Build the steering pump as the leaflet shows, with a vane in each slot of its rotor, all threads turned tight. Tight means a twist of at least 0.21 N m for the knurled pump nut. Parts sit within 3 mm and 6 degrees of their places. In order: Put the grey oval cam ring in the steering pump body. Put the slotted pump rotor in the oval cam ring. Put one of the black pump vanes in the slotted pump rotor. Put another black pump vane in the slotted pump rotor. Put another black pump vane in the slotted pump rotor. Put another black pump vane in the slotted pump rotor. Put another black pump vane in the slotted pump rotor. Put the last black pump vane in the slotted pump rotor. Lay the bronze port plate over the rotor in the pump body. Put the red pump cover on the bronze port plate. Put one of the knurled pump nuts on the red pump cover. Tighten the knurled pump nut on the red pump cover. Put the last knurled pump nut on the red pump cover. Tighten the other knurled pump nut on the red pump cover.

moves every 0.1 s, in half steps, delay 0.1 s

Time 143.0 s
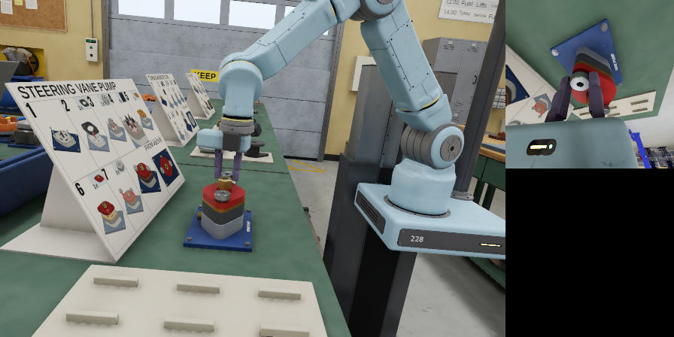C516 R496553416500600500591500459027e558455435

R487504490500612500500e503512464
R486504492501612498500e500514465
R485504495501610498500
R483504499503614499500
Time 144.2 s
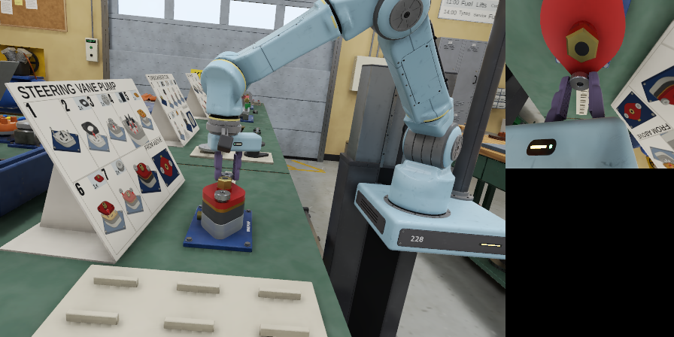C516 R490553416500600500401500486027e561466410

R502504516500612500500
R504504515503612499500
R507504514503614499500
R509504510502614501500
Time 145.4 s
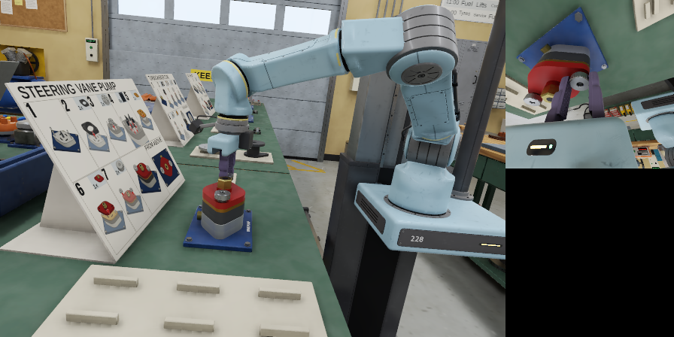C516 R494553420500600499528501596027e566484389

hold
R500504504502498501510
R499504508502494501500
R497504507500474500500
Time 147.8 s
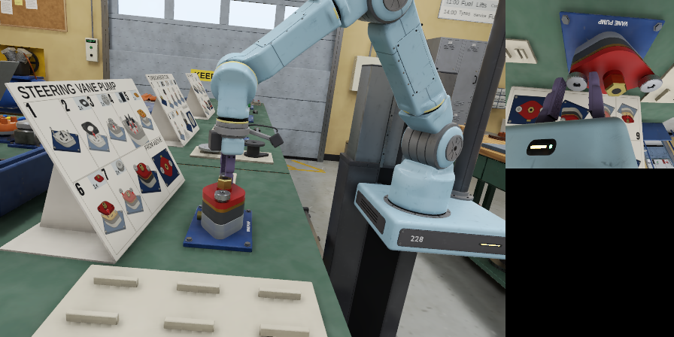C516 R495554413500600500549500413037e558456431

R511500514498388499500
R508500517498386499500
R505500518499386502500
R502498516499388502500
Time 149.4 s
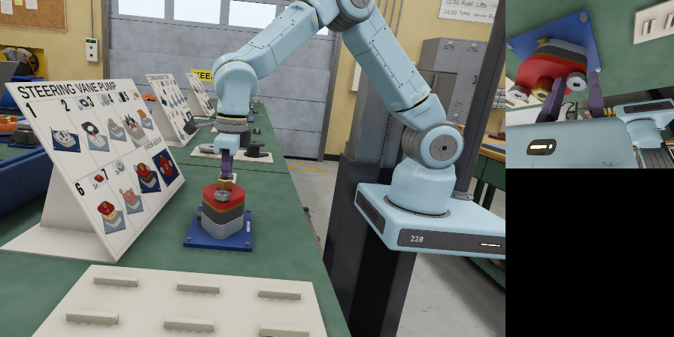C516 R493554421500600500506500600037e550458457

R500500491500504500500
R501500492500526500500
R505500498501554498500
R508502497501580498500
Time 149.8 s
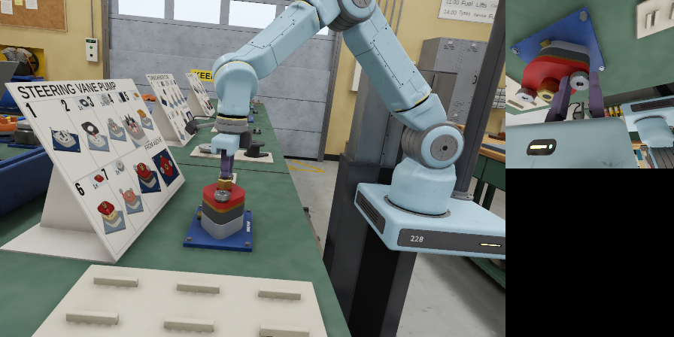C516 R494554420500600500525500597027e551457454

R509502495500600500500
R508502492500608500500
R507502490503612499500
R503502488503614499500
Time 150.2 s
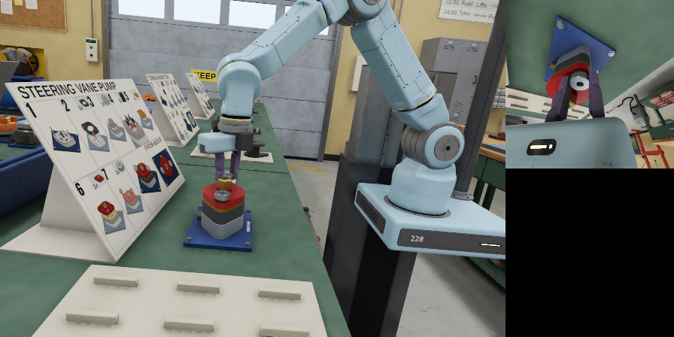C516 R496554419500600500587500550027e554455447

R501502487503614499500
R499502487501614498500
R495502487501614498500
R492502488503612499500
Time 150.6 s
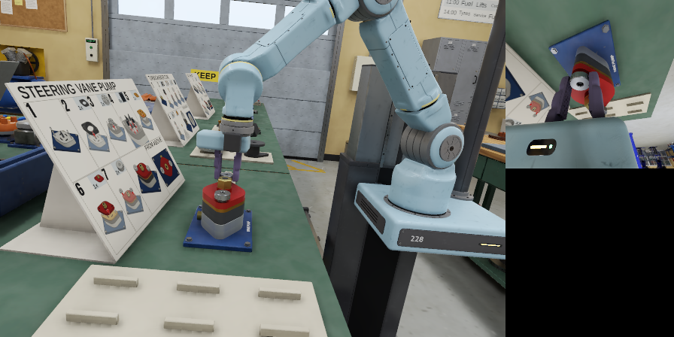C516 R496554416500600500597500476027e557455440

R490502489503612499500
R489504491500614500500
R485504494500612500500
R484504497501610498500e500516465
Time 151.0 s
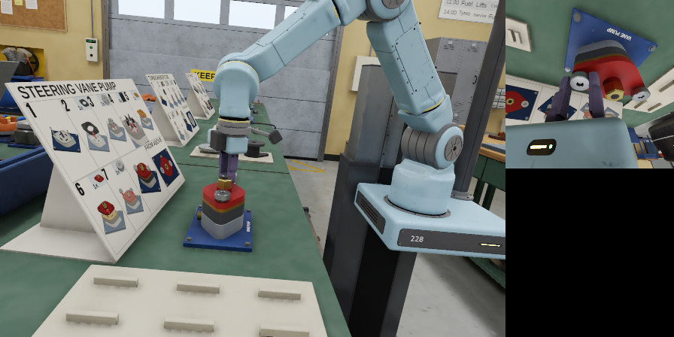C516 R495554414500600500545500411027e559456430

R485504500503614499500e500516465
R484504502502614501500e503518464
R485504504502612501500e502520461
R486504507500612500500e502520460
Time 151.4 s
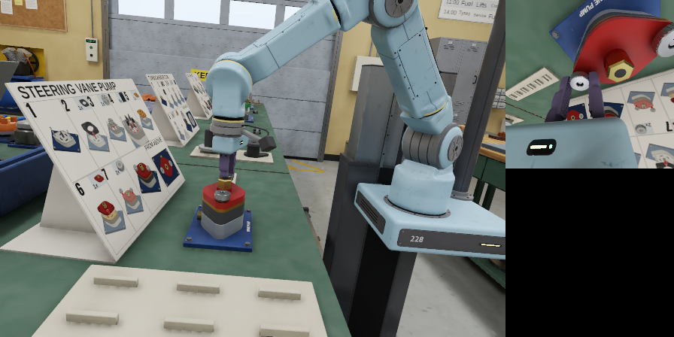C516 R492554414500600500461500408027e559460422

R487504510500614500500
R490504513502612501500
R492504514502612501500
R496504514500614500500
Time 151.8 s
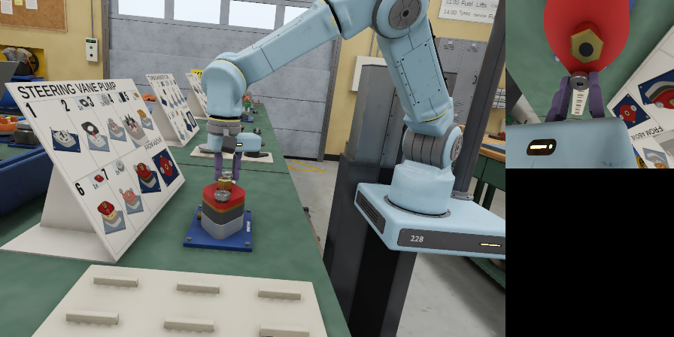C516 R490554416500600500402500480027e561465411

R498504514500612500500
R503504514502614501500
R503504512502614501500
R506504511500612500500
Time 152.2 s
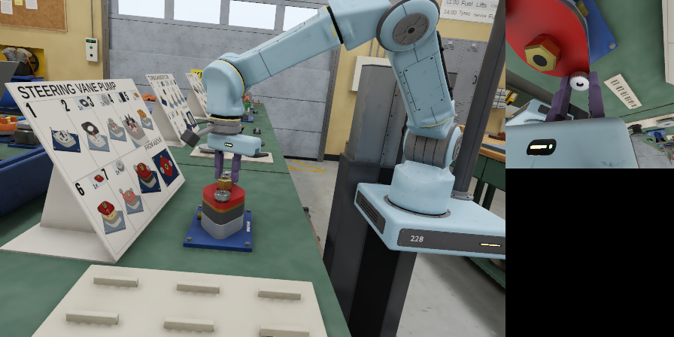C516 R490554418500600500415500552027e562469405

R509504510500614500500
R510504507503614499500
R511504505503612499500
R508504501502596501500
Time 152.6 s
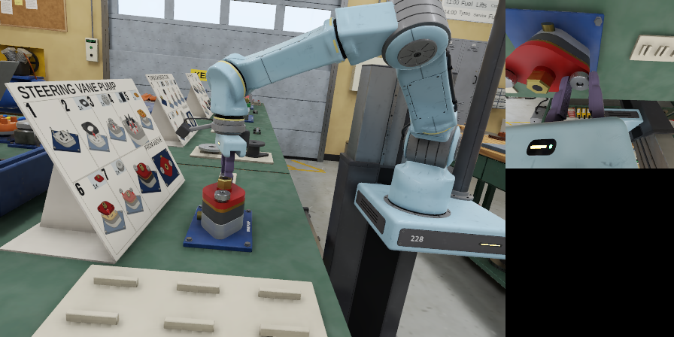C516 R493554420501600500494500600027e565479393

R506504501502570501500
R502504501502540501500
R499504502502516501500
hold
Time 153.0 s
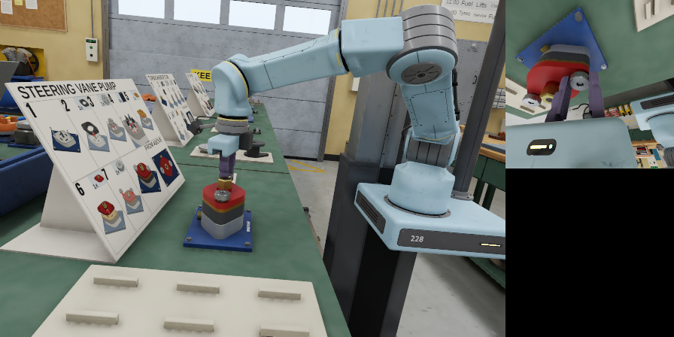C516 R494554420500600500527500596027e566484389

hold
R498504505500498500510
R499504508500494500500
R496504509500474500500
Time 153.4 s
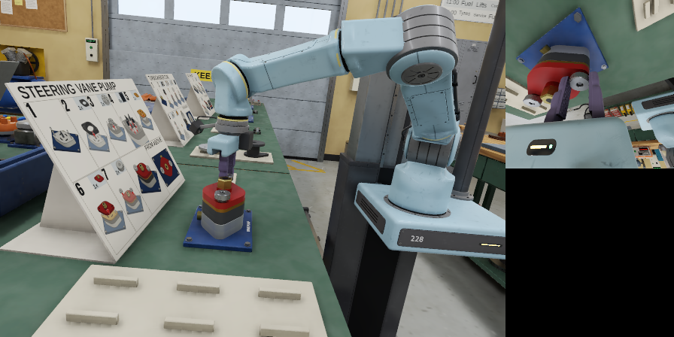C516 R494554421500600500527500596036e565484389

R494500504500446500500
R488500501500418500500
R486500498500396500500
R483500495500388500500
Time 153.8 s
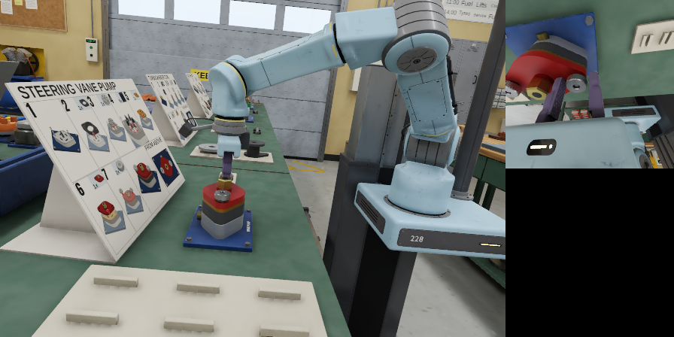C516 R491554421500600500469500595037e563477396

R484498491500388500500
R489498486500388500500
R491500485498388499500
R494500484498386499500
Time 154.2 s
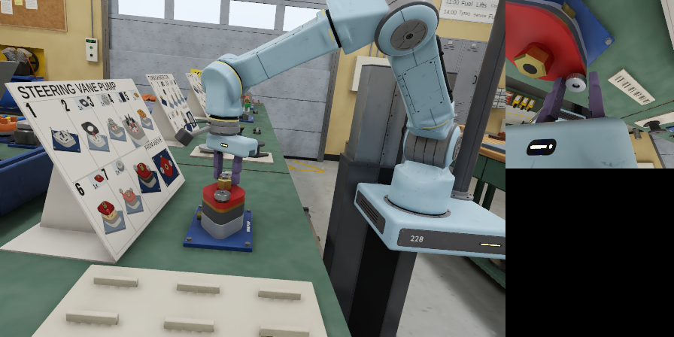C516 R489554419500600500413500549037e561471403

R496500483500388500500
R502498481500388500500
R505500483500386500500
R508500486500390500500
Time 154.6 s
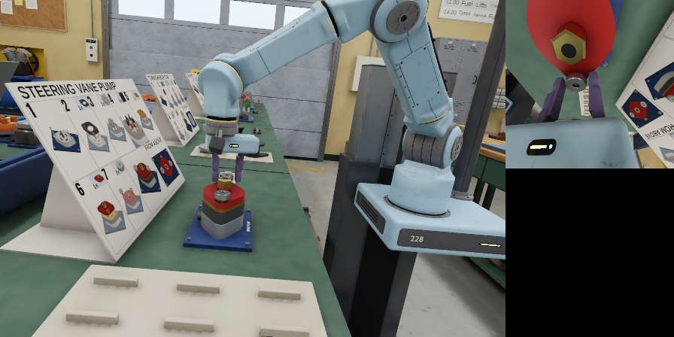C516 R489554415500600500411500454037e559465414

R512500488500390500500
R514500489498388499500
R516498494498388499500
R517498496500388500500
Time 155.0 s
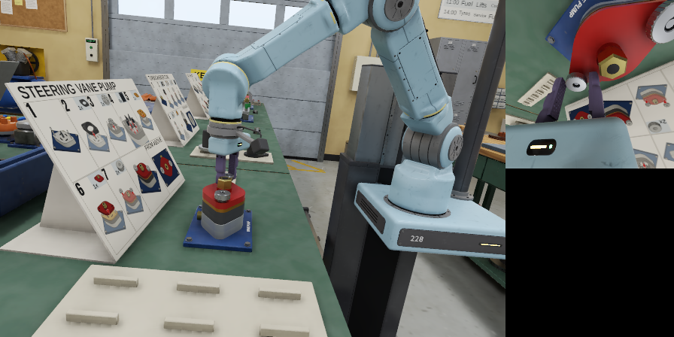C516 R491554413500600500466500406037e559461420

R518500499500388500500
R516500503500388500500
R516500509497388501500
R515498511497390501500
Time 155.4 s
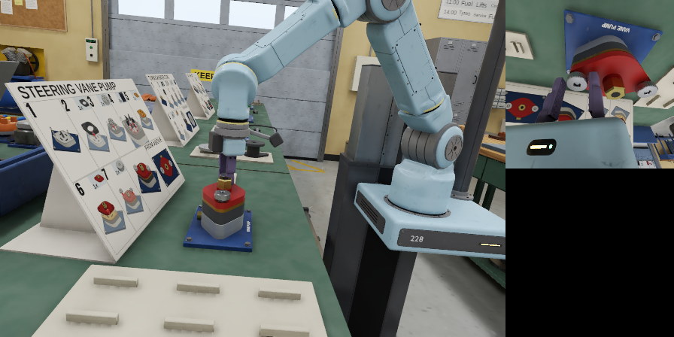C516 R495554413500600500549500413037e558457429

R511500514500388500500
R507500514500388500500
R504500515497386501500
R501498518497388501500
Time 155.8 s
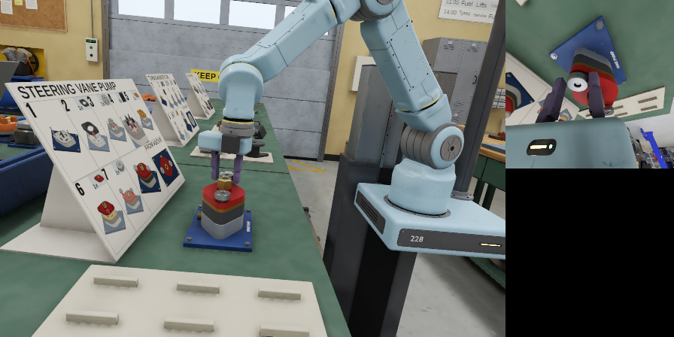C516 R497554416500600500598500480037e557455438

R498500519499388502500
R495500515500390500500
R492500514500392500500
R488500512497394501500
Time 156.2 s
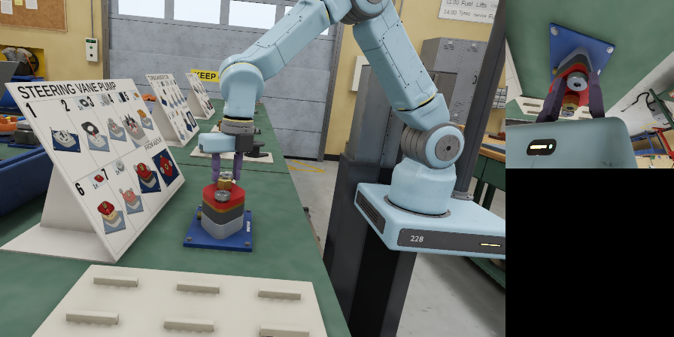C516 R496554419500600501579500561037e555455448

R487500510497394501500
R486500507500408500500
R488500503500428500500
R493500501498458499500
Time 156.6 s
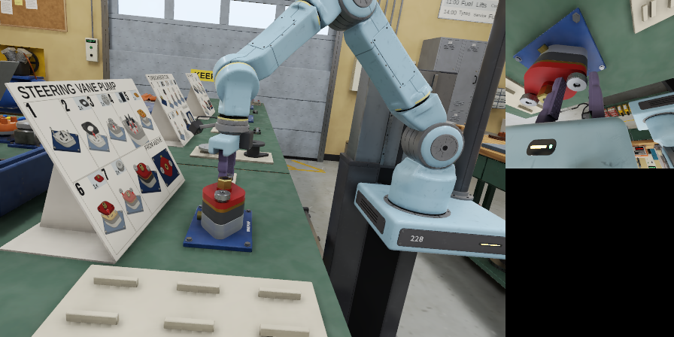C516 R493554421500600501518500598037e551457455

R498500499498486499500
R501500498500498500500
R500500500
R500500500500500500463
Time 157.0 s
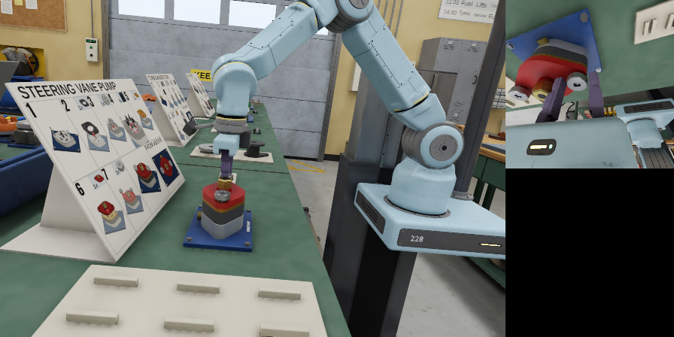C516 R493554421500600500506500600037e550458457

R499500497
R500500491500502500500
R503500493500522500500
R505500498500546500500
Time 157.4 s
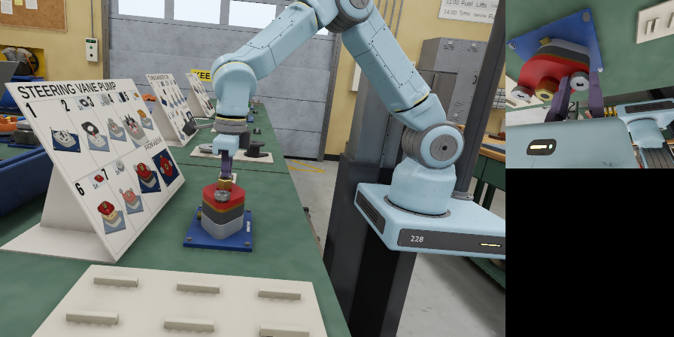C516 R493554420500600500508500600028e550458456

R508500497501576498500
R511502494503598499500
R510502491503608499500
R509502489503612499500
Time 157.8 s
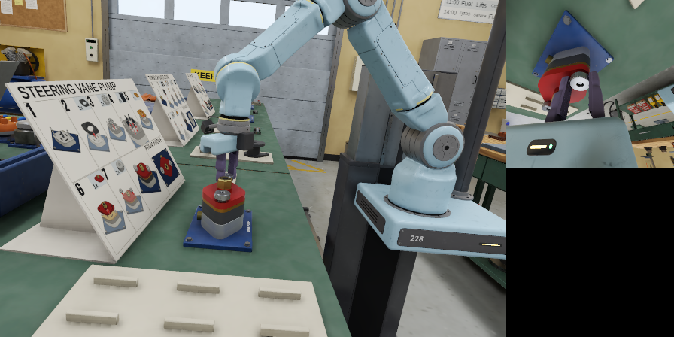C516 R495554419500600500573500569027e553456449

R506502487503610499500
R502502486501610498500
R500502485501612498500
R496502485503610499500
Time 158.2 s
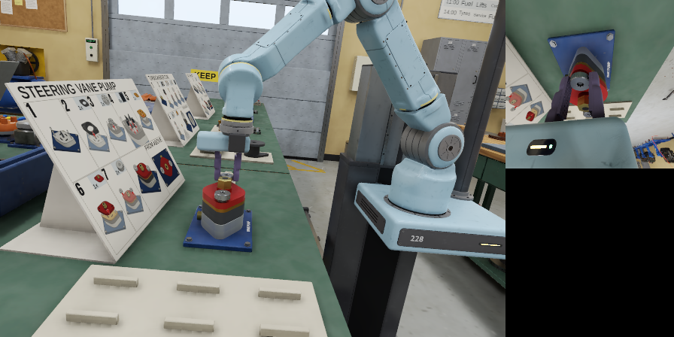C516 R496554417500600500600500491027e556455440

R493502486503610499500
R490504487500610500500
R487504490500612500500
R486504492500610500500e503514464
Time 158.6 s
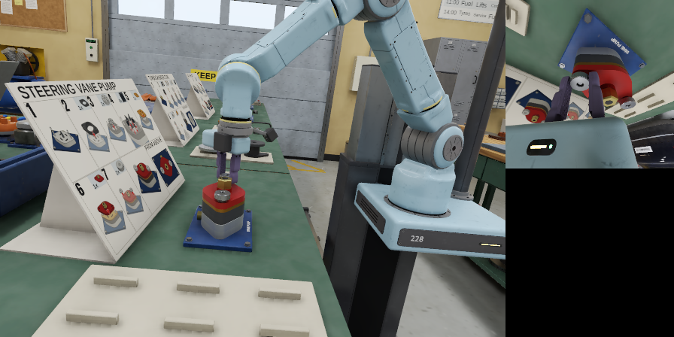C516 R495554414500600500559500419027e558456431

R485504495502610501500e502514466
R484504497503610499500
R484504502501610498500
R483504504500610500500
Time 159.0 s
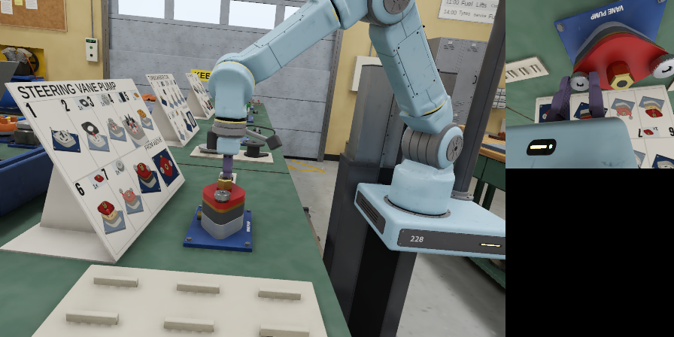C516 R492554413501600500480500402027e559459423

R484504506502612501500
R487504510502610501500
R488504512502612501500
R492504514502612501500
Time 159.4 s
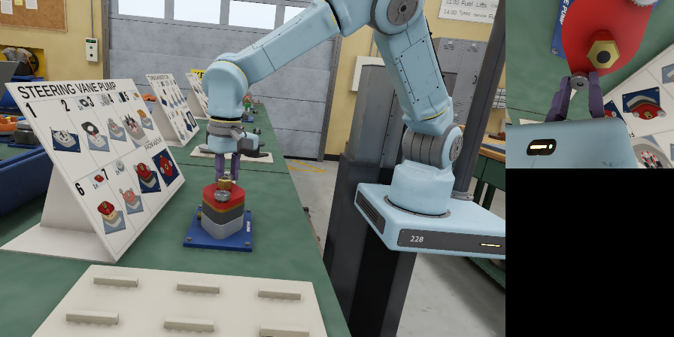C516 R490554415500600500413500451027e560464415

R496504514502612501500
R503504514502612501500
R508504512500612500500
R512504507500612500500
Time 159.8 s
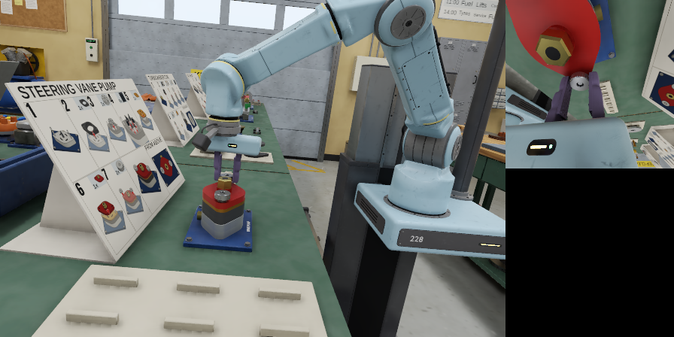C516 R490554417500600500403500523027e561467408

R515504500501610498500
R518504495501608498500
R516504489500600500500
R512504483500590500500
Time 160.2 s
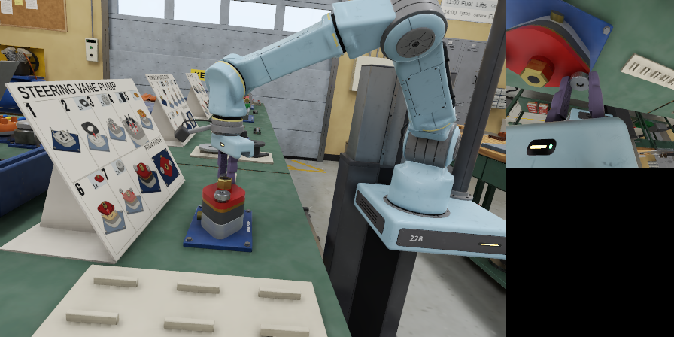C516 R491554419499600501451499587027e564474399

R508504482498576499500
R506504481496562498500
R507504479496552498500
R505504478498542499500
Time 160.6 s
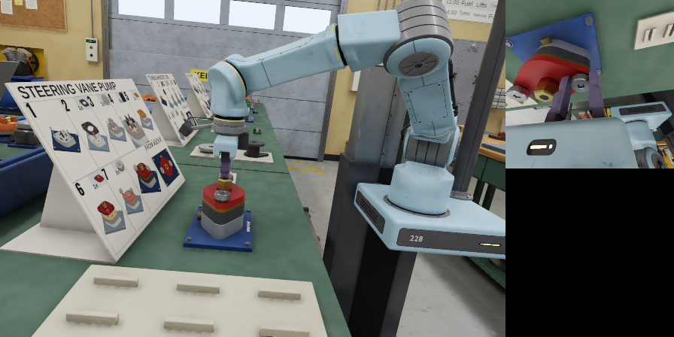C516 R492554420500600501508499600027e565482391

R505504478498534499500
R504504476496526500500
R502504475496516500500
hold
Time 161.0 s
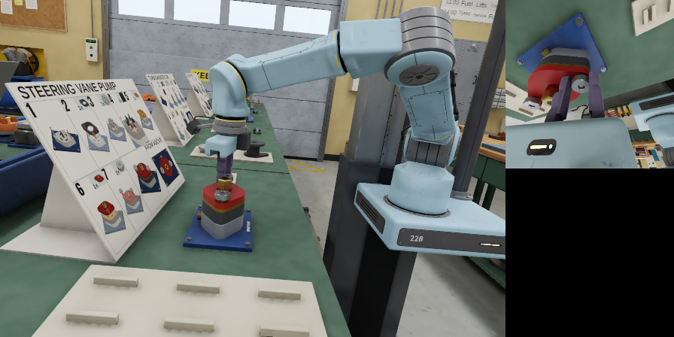C516 R493554420500600502528498596027e565485389

hold
R502504475496512500500
R502504475496522500500
R500504474496526498500
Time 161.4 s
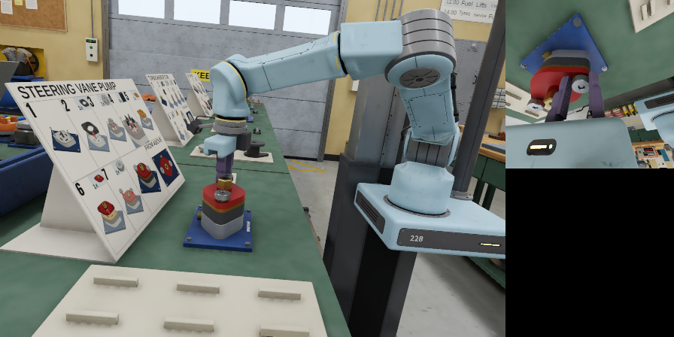C516 R493554420499600502534498594027e566485388

R500504474496526498500
R499504473496518500500
hold
hold
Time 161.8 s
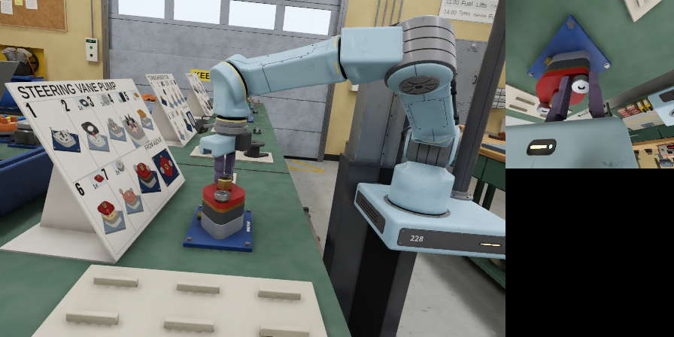C516 R493554420500600502548498588027e566488387

R500504480
R504504486
R506504492
R507504494496498498510
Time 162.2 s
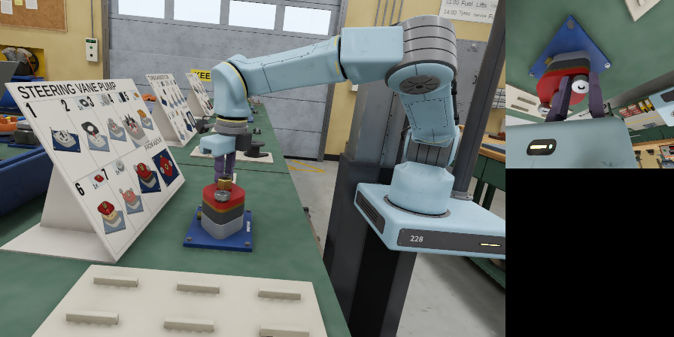C516 R493554420499600501549499587027e566487387

R510504498
R508500501
R505486504
R503466503501498503535
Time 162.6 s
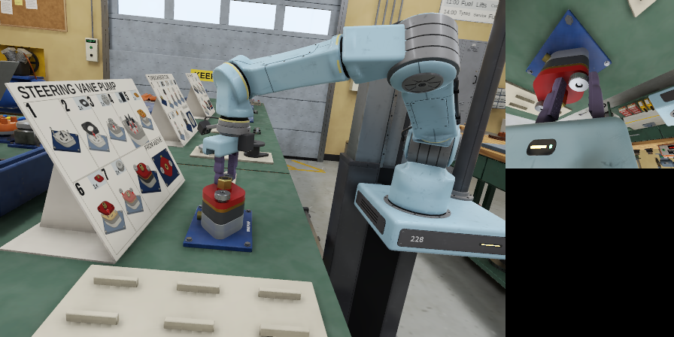C516 R495554420500600500548500588037e566487387

R512440503506498511500
R523422508512500523500
R535420511520500535500
R540428513524500541500
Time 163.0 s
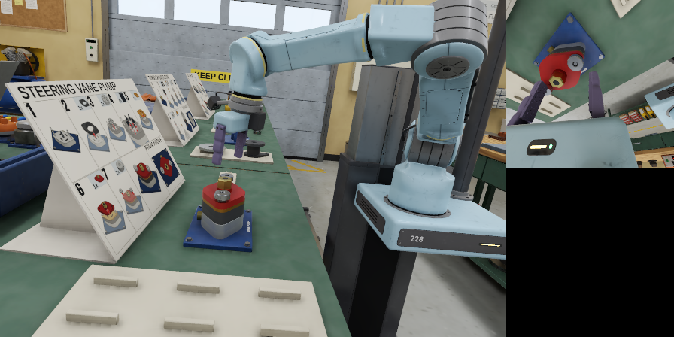C516 R499538422484598508548500588072e580480383

R535448511519500532500
R521470507513500521500
R507488505
hold
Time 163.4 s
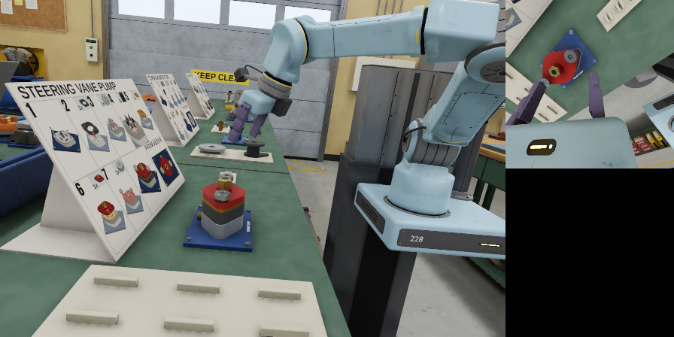C516 R504531424467593518548500588072e592480378

R499500502
hold
hold
hold
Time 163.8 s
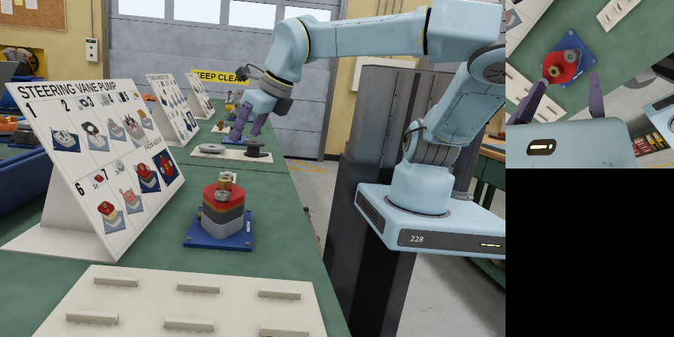C516 R505530424467593518548500588072e593480377

hold
hold
hold
hold
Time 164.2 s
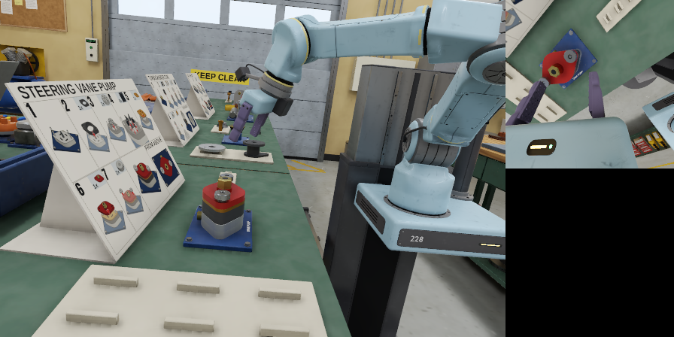C516 R505530424467593518548500588072e593480377

hold
hold
hold
hold
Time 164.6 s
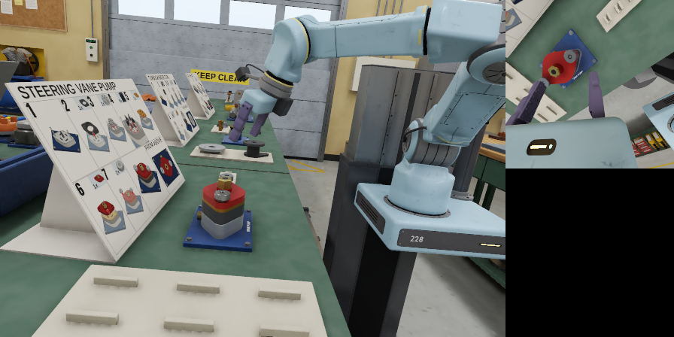C516 R505530424467593518548500588072e593480377

done
